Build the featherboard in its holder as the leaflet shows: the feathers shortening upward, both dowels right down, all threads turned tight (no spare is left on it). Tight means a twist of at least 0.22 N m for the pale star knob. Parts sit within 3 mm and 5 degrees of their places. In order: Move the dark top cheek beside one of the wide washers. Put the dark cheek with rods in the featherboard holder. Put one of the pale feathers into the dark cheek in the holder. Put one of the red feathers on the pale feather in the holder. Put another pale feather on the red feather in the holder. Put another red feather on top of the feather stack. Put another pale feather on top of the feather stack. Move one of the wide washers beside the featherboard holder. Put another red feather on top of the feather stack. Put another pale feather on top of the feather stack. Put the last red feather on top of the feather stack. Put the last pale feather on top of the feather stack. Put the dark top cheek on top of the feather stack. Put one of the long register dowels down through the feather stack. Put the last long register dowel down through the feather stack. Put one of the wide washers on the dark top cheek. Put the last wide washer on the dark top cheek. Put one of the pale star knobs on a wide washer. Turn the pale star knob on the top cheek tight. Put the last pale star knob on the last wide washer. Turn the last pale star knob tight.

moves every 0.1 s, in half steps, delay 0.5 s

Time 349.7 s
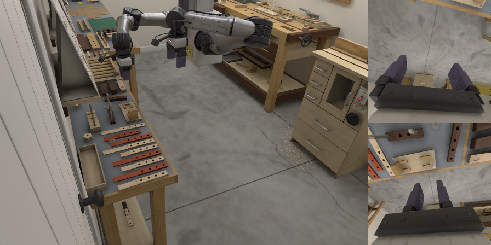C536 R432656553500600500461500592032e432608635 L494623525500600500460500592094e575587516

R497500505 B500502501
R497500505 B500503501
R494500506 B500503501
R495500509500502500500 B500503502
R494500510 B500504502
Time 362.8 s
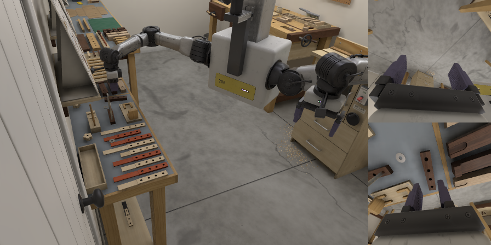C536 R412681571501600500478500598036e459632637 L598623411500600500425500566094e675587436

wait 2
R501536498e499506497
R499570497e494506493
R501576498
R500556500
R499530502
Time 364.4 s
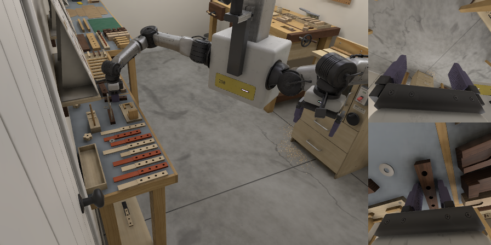C536 R412698571500600500479500598036e457632636 L598623411500600500425500566094e675587436

R498490499
R494472498
R486460492
R473464487
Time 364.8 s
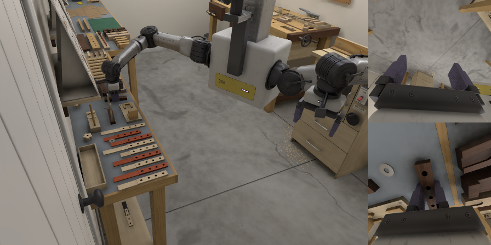C536 R412698571500600500479500598023e457632636 L598623411500600500425500566094e675587436

R462482483
R458504482
R467524485
R479532492
R491528496
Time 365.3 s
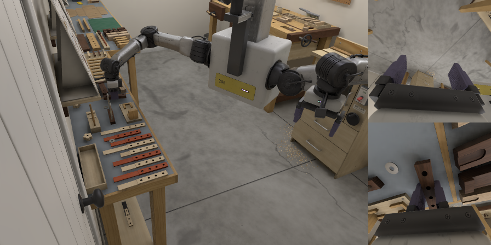C536 R411695570500600500479500598023e457632636 L598623411500600500425500566094e675587436

hold
R500504500
hold
hold
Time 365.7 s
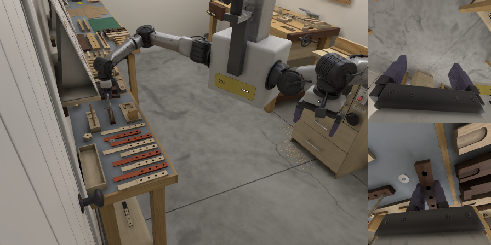C536 R403693567501600500479500598023e452630630 L598623411500600500425500566094e675587436

R500502500
R500506500
R500510500
hold
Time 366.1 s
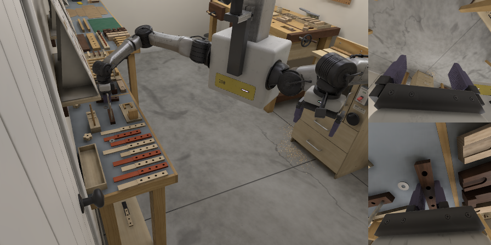C536 R402697566500600500479500598023e451630628 L598623411500600500425500566094e675587436

hold
R500500500
hold
hold
hold
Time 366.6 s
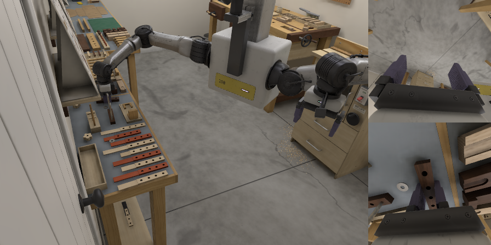C536 R402698566500600500479500598023e451630628 L598623411500600500425500566094e675587436

hold
hold
R500500500500500500513
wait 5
R500494500
R500484500
R500480500
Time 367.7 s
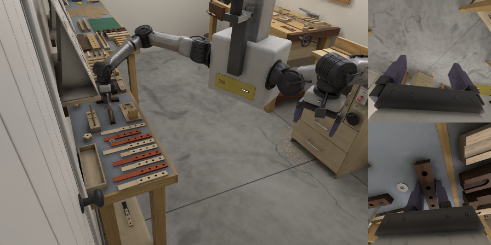C536 R402698566500600500479500598033e451630628 L598623411500600500425500566094e675587436

hold
R500496500
hold
hold
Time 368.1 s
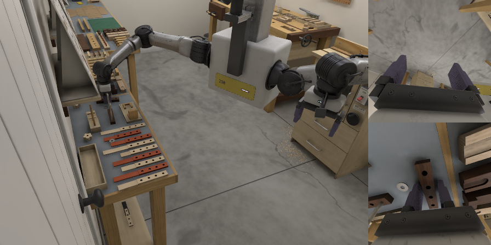C536 R402697566500600500479500598036e451630628 L598623411500600500425500566094e675587436

R503474497500498500496
R508446490500496500500
R522420476500494500500
R537410461500494500500
R549408446500494500500
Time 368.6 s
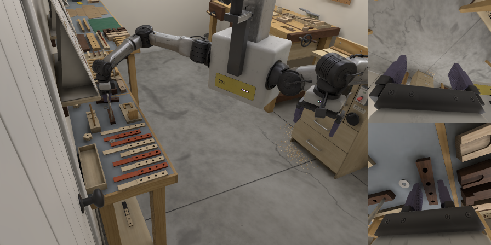C536 R402695566500600500479500598036e451630629 L598623411500600500425500566094e675587436

R554418437500494500500
R554440437500494500500
R550464442501494498500
R544494448501494498500
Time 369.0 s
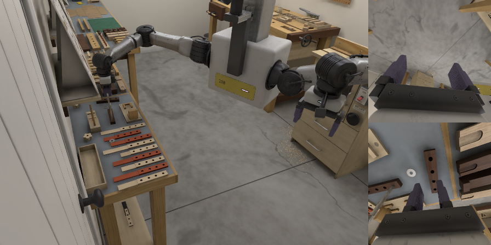C536 R404686564500600500477500597032e452629630 L598623411500600500425500566094e675587436

R536516456
R525530469500496500500
R515532484
R505522493
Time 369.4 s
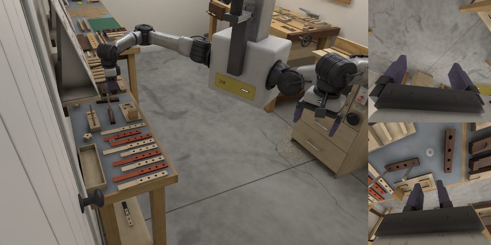C536 R416669551499600500472500596032e449627627 L598623411500600500425500566094e675587436

hold
hold
hold
hold
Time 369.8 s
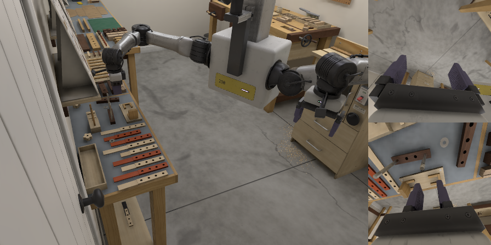C536 R422672543500600500469500595032e446625622 L598623411500600500425500566094e675587436

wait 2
R486516497
R471534491
R460538487
R455532485e486492471
R458520488e488488476
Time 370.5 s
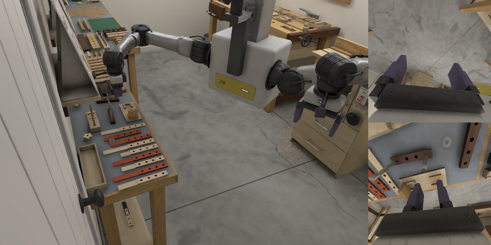C536 R423674543500600500469500595032e446625621 L598623411500600500425500566094e675587436

R468510490
R482504495
R494502498
hold
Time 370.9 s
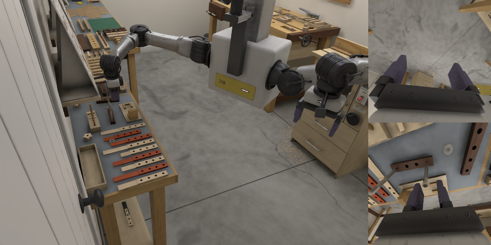C536 R418679541500600500469500595032e444625618 L598623411500600500425500566094e675587436

hold
R500500500500500500468
hold
hold
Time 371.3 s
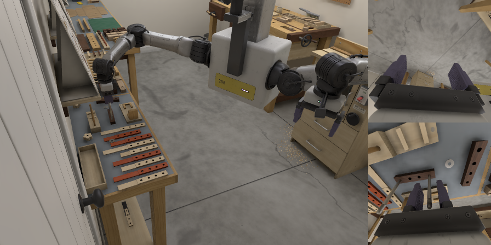C536 R411682539500600500469500595032e442624614 L598623411500600500425500566094e675587436

hold
hold
hold
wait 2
R499488502
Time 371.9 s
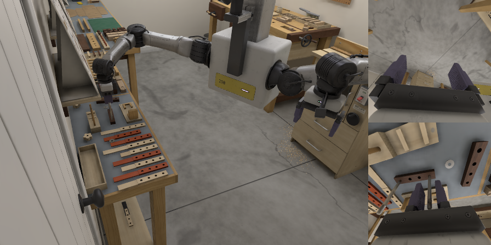C536 R411682539500600500469500595021e442624614 L598623411500600500425500566094e675587436

R503468503500498500500
R510450513500496500500
R520442525500494500500
R537446538500494500500
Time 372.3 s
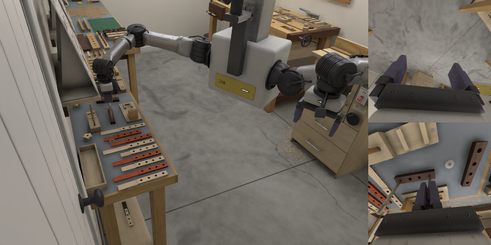C536 R411682539500600500469500595007e442624614 L598623411500600500425500566094e675587436

R550454547498494499500
R557470546498494499500
R556488532
R552508516501496498500
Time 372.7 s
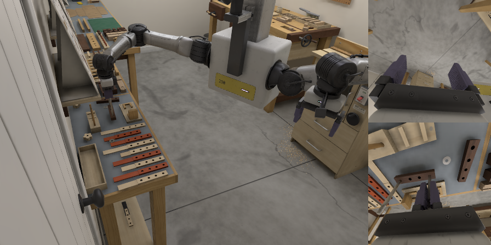C536 R412675541500600500467500594007e443623616 L598623411500600500425500566094e675587436

R546526503501494498500
R536534497
R521534495
R508524497
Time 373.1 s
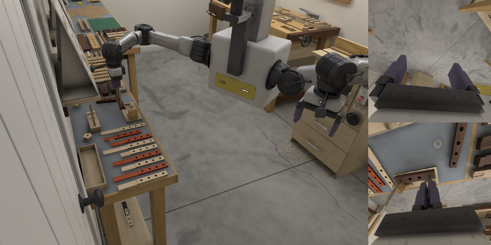C536 R421667549499600500463500593007e449626626 L598623411500600500425500566094e675587436

hold
hold
hold
hold
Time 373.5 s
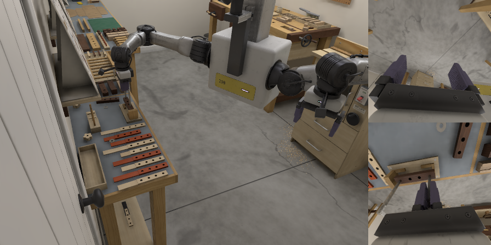C536 R430671551500600500460500592007e452628629 L598623411500600500425500566094e675587436

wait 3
R501502498
R501504496
R501506492
R500508494
R500510496
R500510500
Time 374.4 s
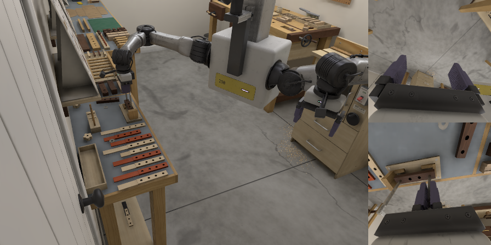C536 R431674550500600500460500592007e452628629 L598623411500600500425500566094e675587436

R500510500
R500512500
R500512500
R500508500
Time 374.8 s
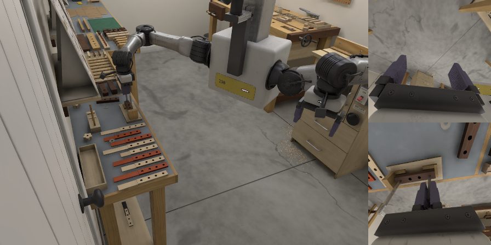C536 R432676549500600500460500592007e451628628 L598623411500600500425500566094e675587436

R500498500
hold
hold
hold
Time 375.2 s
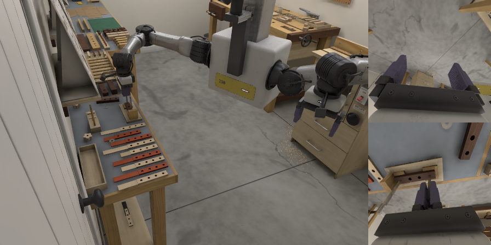C536 R432678549500600500460500592007e451628628 L598623411500600500425500566094e675587436

hold
hold
R500500500500500500525
hold
hold
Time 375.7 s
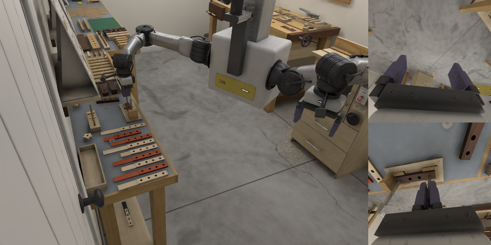C536 R432679549500600500460500592007e451628628 L598623411500600500425500566094e675587436

hold
hold
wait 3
R500498500
R500476500
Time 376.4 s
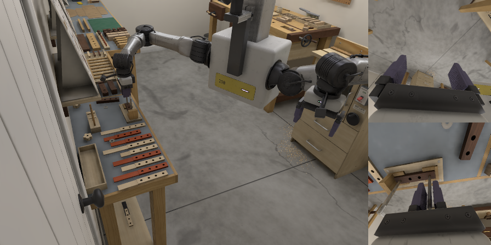C536 R432679549500600500460500592017e451628628 L598623411500600500425500566094e675587436

R500448500
R500438500
R500446500
R500468500
R500488500
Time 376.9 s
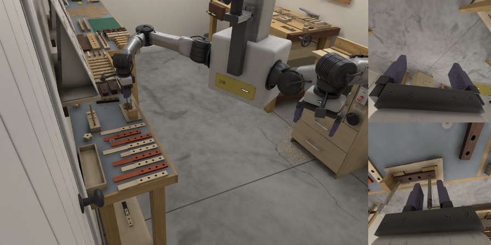C536 R432679549500600500460500592032e451628628 L598623411500600500425500566094e675587436

hold
hold
hold
hold
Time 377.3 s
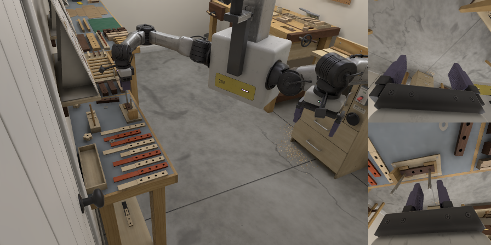C536 R432668549500600500460500592032e451627628 L598623411500600500425500566094e675587436

hold
R499488491500514500500
R499476480500530500500
R498470467500548500500
R498470456500562500500
R498470445500574500500
R500470438500582500500
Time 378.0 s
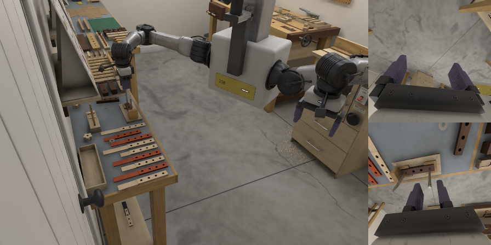C536 R432666549500600500461500592032e451627628 L598623411500600500425500566094e675587436

R500476434500588500500e469468441
R500484429500590500500
R499494425500588500500
R501506419500588500500
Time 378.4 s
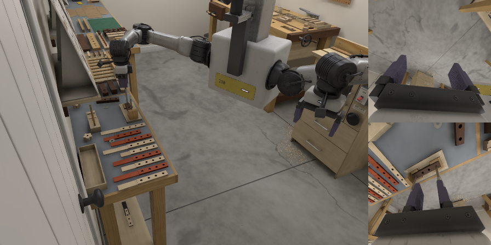C536 R431661543500600500490500600032e447624623 L598623411500600500425500566094e675587436

R503522413499588502500
R505534410497588501500e477484416
R504544407497588501500e480488408
R505548405500590500500e482496407
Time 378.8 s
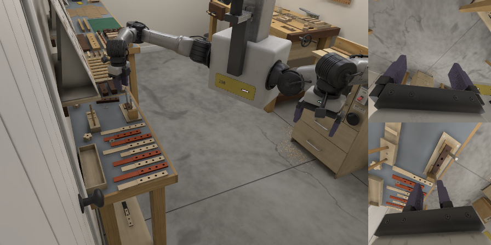C536 R431656528500600501555499583032e440618610 L598623411500600500425500566094e675587436

R504554407500590500500e486504402
R505552410499588502500e491506407
R503550415497588501500e496510411
R502548417497588501500e500510416
